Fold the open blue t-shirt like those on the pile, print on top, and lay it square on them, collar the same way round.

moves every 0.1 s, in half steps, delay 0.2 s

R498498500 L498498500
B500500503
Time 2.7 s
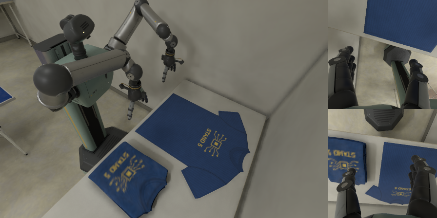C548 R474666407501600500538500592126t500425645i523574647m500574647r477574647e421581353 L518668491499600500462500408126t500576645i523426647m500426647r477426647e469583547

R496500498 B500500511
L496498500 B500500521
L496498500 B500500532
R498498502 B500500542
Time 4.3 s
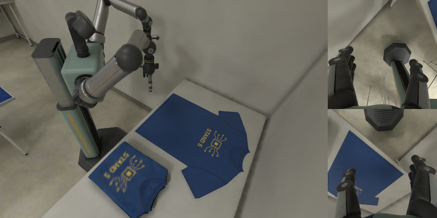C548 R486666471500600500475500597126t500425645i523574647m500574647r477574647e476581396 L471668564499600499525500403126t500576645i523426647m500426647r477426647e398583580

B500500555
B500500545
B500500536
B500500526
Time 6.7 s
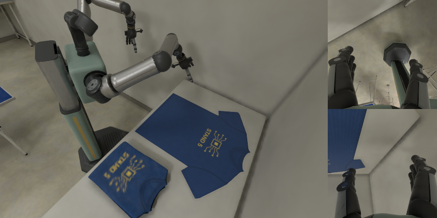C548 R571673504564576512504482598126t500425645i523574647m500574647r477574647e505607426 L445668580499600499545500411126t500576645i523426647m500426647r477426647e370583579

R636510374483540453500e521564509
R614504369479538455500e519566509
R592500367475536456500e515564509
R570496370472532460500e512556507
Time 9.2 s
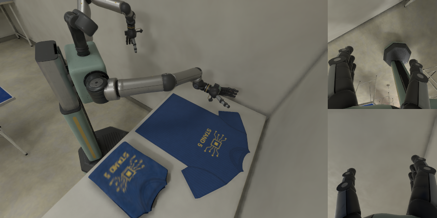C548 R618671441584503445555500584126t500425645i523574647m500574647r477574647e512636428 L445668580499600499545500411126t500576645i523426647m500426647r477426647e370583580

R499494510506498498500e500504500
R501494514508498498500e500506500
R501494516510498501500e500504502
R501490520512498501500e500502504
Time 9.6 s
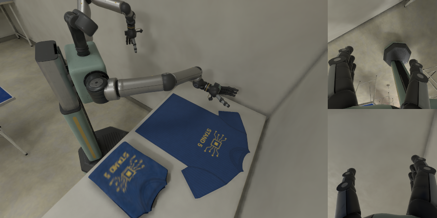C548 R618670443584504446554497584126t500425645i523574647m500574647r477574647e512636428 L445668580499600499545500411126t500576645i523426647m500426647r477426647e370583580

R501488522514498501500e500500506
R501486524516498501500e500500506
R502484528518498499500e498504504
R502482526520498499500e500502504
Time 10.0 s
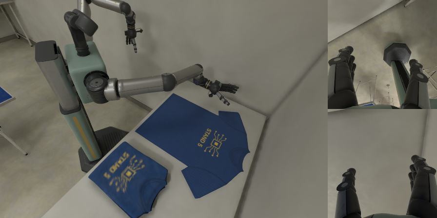C548 R619669448585510448553490584126t500425645i523574647m500574647r477574647e512636428 L445668580499600499545500411126t500576645i523426647m500426647r477426647e370583580

R504478526520498501500e500500504
R504472526522498501500e500498502
R504470526524498499500e500498502
R504468526526498500500e500498504
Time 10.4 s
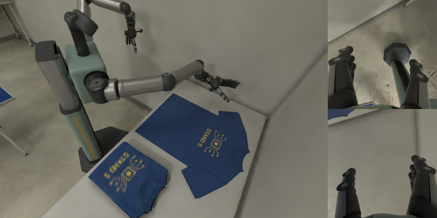C548 R620665454585519450553478582126t500425645i523574647m500574647r477574647e512636428 L445668580499600499545500411126t500576645i523426647m500426647r477426647e370583580

R505464522528498500500e500498498
R505460518528498500500e500496496
R507458514528500500500e500498500
R507458510530502500500e500500502
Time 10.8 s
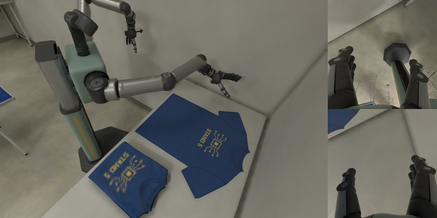C548 R622658460585529456552461576126t500425645i523574647m500574647r477574647e512635427 L445668580499600499545500411126t500576645i523426647m500426647r477426647e370583580

R508458504532502502500e498498500
R508456498532502502500e500498498
R508454492534502502500e500498494
R509456485536504502500e500498494
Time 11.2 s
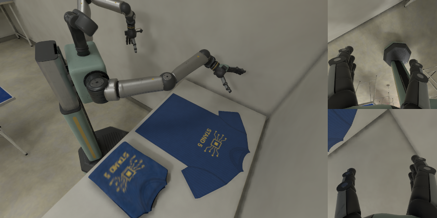C548 R624650462584538462554448566126t500425645i523574647m500574647r477574647e512634427 L445668580499600499545500411126t500576645i523426647m500426647r477426647e370583580

R509460477536504502500e502498492
R510464473536504504500e501500490
R510468467536506506500e500498494
R508474462536506506500e502498492
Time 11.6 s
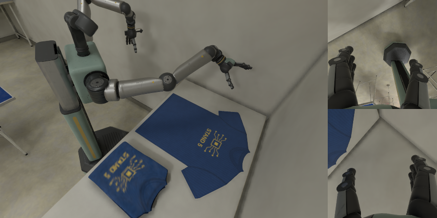C548 R627640459581551472558433546126t500425645i523574647m500574647r477574647e513634424 L445668580499600499545500411126t500576645i523426647m500426647r477426647e370583579

R508480460536506508500e498500492
R509486454538506508500e503500490
R507494452539506510500e501502490
R507500450539506510500e501502488
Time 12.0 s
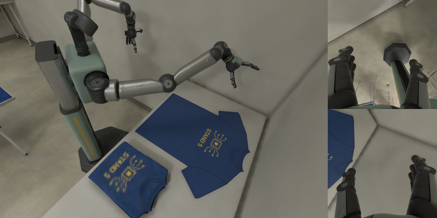C548 R629636452577561483564427526126t500425645i523574647m500574647r477574647e513634422 L445668580499600499545500411126t500576645i523426647m500426647r477426647e370583580

R505508452539504512500e501500488
R503516452539504512500e501502484
R501522458539504512500e503506488
R498526460539502514500e501504488
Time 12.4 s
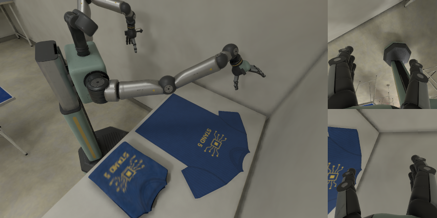C548 R631637441569572502572431499126t500425645i523574647m500574647r477574647e513635418 L445668580499600499545500411126t500576645i523426647m500426647r477426647e370583580

R496532464539502514500e501504484
R496534468541502514500e499506484
R494538472541502514500e501508486
R493538476543502515500e499506484
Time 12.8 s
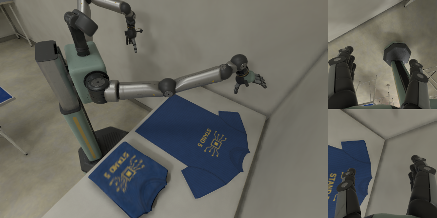C548 R632644433561575523579442479126t500425645i523574647m500574647r477574647e514637415 L445668580499600499545500411126t500576645i523426647m500426647r477426647e370583580

R493534480543504513500e501506484
R491534483543506515500e499508482
R491534485543508515500e499508484
R489534489543506515500e499510484
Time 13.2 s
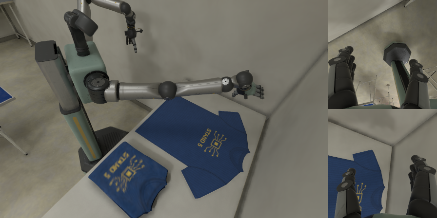C548 R631652428554570547584462461126t500425645i523574647m500574647r477574647e514639412 L445668580499600499545500411126t500576645i523426647m500426647r477426647e370583580

R486534495543506515500e501512488
R488530499541506514500e497508484
R486530507541504514500e497510484
R483522509539504514500e499504488
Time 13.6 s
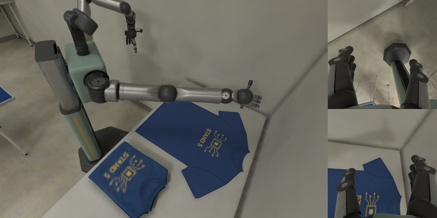C548 R630659427550559563585484449126t500425645i523574647m500574647r477574647e514641410 L445668580499600499545500411126t500576645i523426647m500426647r477426647e370583580

R483524513537502514500e499510486
R483518515537502512500e499510488
R483516515535502512500e499510490
R483512521533500512500e499512490
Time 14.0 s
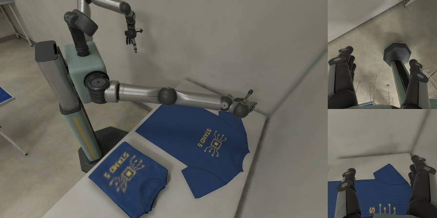C548 R627665429545541579583513446126t500425645i523574647m500574647r477574647e514644407 L445668580499600499545500411126t500576645i523426647m500426647r477426647e370583580

R483508521531500510500e499508488
R483506519529500510500e499508490
R483500517527498510500e499510490
R483500519526498508500e499510490
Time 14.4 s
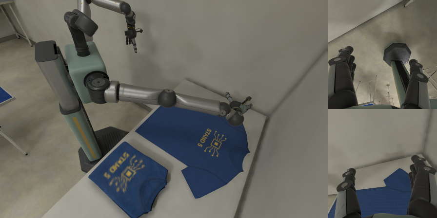C548 R624668434543523587581533452126t500425645i523574647m500574647r477574647e514646406 L445668580499600499545500411126t500576645i523426647m500426647r477426647e370583579

R485498517524498505500e498512494
R485496515522498505500e498510494
R485496515520498507500e498508494
R487494513518498505500e498510496
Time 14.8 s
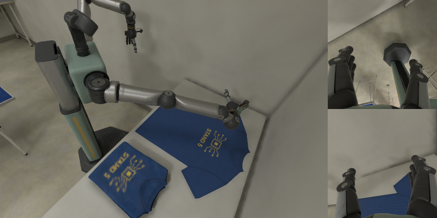C548 R622668437541510591580545459126t500425645i523574647m500574647r477574647e514647406 L445668580499600499545500411126t500576645i523426647m500426647r477426647e370583580

R487494511516498503500e498510496
R489494511514500503500e498506494
R490494507510500503500e498504496
R490494505506498502500
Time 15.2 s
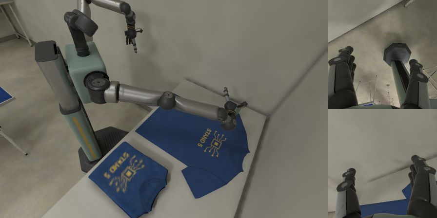C548 R620667440539498592578554468126t500425645i523574647m500574647r477574647e514649405 L445668580499600499545500411126t500576645i523426647m500426647r477426647e370583579

R492496506504498502500
R494496504504500500500
hold
hold
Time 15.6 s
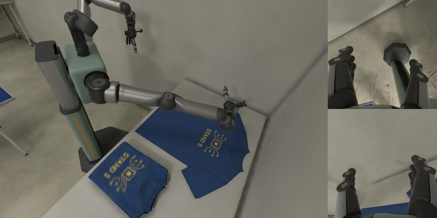C548 R620666441539494592577557471126t500425645i523574647m500574647r477574647e514649405 L445668580499600499545500411126t500576645i523426647m500426647r477426647e370583579

hold
hold
R494496502
hold
R494496502
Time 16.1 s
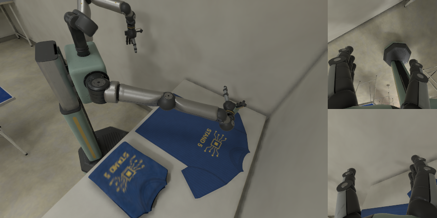C548 R620666442539493592577557471126t500425645i523574647m500574647r477574647e514649405 L445668580499600499545500411126t500576645i523426647m500426647r477426647e370583579

hold
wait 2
R500498498498502502500
R506498496498506508500
R512498493495512512500
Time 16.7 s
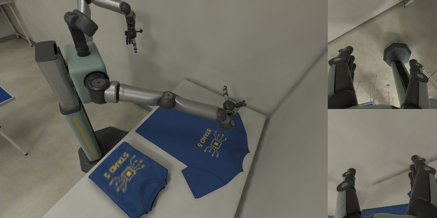C548 R619666442539493592577557471126t500425645i523574647m500574647r477574647e514649406 L445668580499600499545500411126t500576645i523426647m500426647r477426647e370583579

R519498487493516516500e502484506
R523500483493520522500e500480502
R526502475492524528500e502478508
R526504469490528531500e501474516
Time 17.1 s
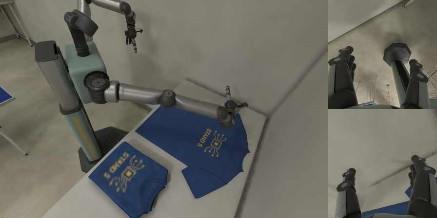C548 R624667440548502588568563462126t500425645i523574647m500574647r477574647e514645407 L445668580499600499545500411126t500576645i523426647m500426647r477426647e370583580

R522506463488532535500e499466516
R515506457488534539500e499462516
R503508452487534541500e495460514
R493510445485536543500e497460518
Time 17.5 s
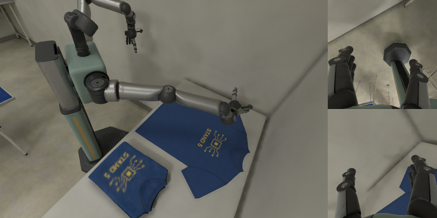C548 R630669432562522575540573445126t500425645i523574647m500574647r477574647e514638411 L445668580499600499545500411126t500576645i523426647m500426647r477426647e370583579

R487508443484536539500e495460520
R485506445480536533500e493458522
R483506443476534529500e493460518
R475508446476530529500e489462517
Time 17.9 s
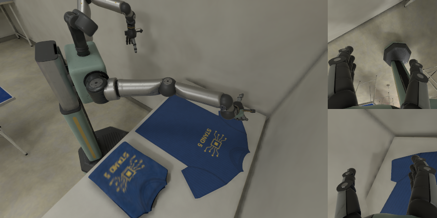C548 R630672420569549553501573431126t500425645i523574647m500574647r477574647e513629416 L445668580499600499545500411126t500576645i523426647m500426647r477426647e370583579

R465508446476528529500e489462517
R453508449476528531500e491464519
R447508453476526533500e489466515
R446506459476522531500e489468511
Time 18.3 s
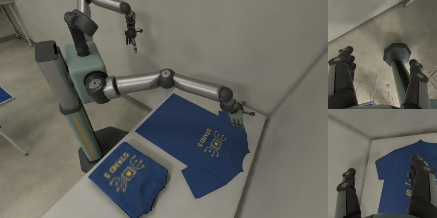C548 R624675408565571528471557423126t500425645i523574647m500574647r477574647e510620420 L445668580499600499545500411126t500576645i523426647m500426647r477426647e370583579

R446504463476520527500e491470513
R448506469476516527500e487474515
R447506475478514527500e489476509
R449504481482512525500e489480509
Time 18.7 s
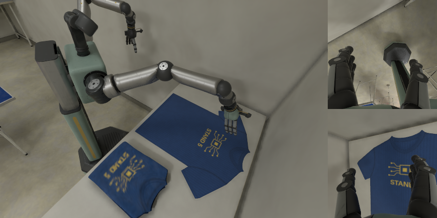C548 R613678399550586504449534421126t500425645i523574647m500574647r477574647e507612424 L445668580499600499545500411126t500576645i523426647m500426647r477426647e370583579

R449500483483510523500e489482511
R451500487485508521500e491486510
R456498493489508519500e494488504
R464498494491506515500e496490502
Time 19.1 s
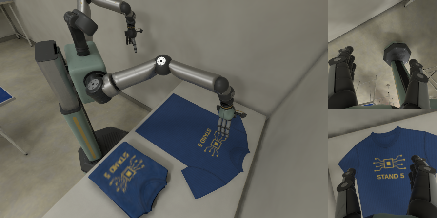C548 R602679394534593488438513422126t500425645i523574647m500574647r477574647e505607427 L445668580499600499545500411126t500576645i523426647m500426647r477426647e370583579

R470498496493504512500e498494502
R478498499496502508500e500498500
R488498499498502506500e498500498
Re502504494
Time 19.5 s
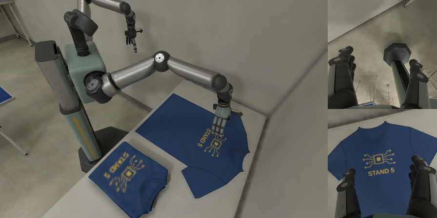C548 R595679393523595481435501424126t500425645i523574647m500574647r477574647e503605429 L445668580499600499545500411126t500576645i523426647m500426647r477426647e370583579

R498498498500500500500
hold
hold
hold
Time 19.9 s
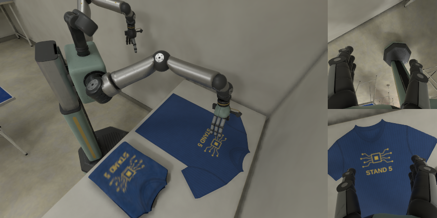C548 R594679393522596480434500425126t500425645i523574647m500574647r477574647e503605428 L445668580499600499545500411126t500576645i523426647m500426647r477426647e370583579

hold
R498500500
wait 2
R498498500
hold
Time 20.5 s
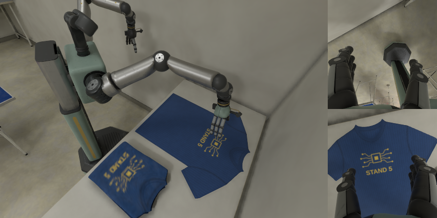C548 R594679393522596480434500425126t500425645i523574647m500574647r477574647e503605428 L445668580499600499545500411126t500576645i523426647m500426647r477426647e370583580

L496498502500498498500
L494496506498494496500
L492494508498490496500
L491492511498488494500
L489492513498486492500e480508505
L487490515496482492500e474508504
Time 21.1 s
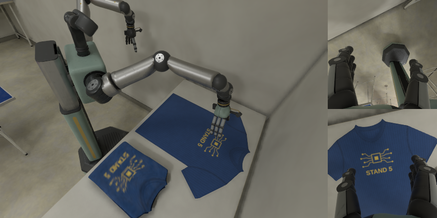C548 R594679393522596480434500425126t500425645i523574647m500574647r477574647e503605428 L444668581502600498550498413126t500576645i523426647m500426647r477426647e366585581

L487490517495478490500e469514508
L487492519493474488500e463520510
L485492521491472487500e459526512
L485492519491472485500e455532513
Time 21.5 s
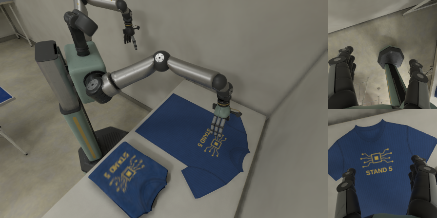C548 R594679393522596481434500425126t500425645i523574647m500574647r477574647e503605428 L442666585509599496562491422126t500576645i523426647m500426647r477426647e358588582

L485494517489470485500e455536515
L487496515487468485500e455542515
L489498513483466483500e455550517
L493500510481468483500e457556517
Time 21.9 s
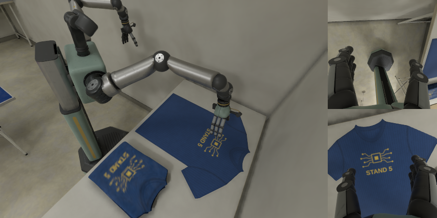C548 R594679393522596481434500425126t500425645i523574647m500574647r477574647e503605428 L440665589522597491576478439126t500576645i523426647m500426647r477426647e347597586

L498502506479468483500e463560518
L504504500475468482500
L510504495473470484500e475570521
L517506489469470484500e485574519
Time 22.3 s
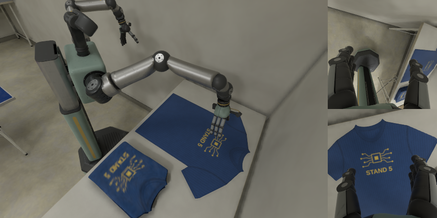C548 R594679393522596480434500425126t500425645i523574647m500574647r477574647e504605428 L440665591537591484584460464126t500576645i523426647m500426647r477426647e338611590

L525504479469474484500e493580522
L534504470467476486500e507584524
L538502462463480490500e519578523
L545504455458484491500e531580524
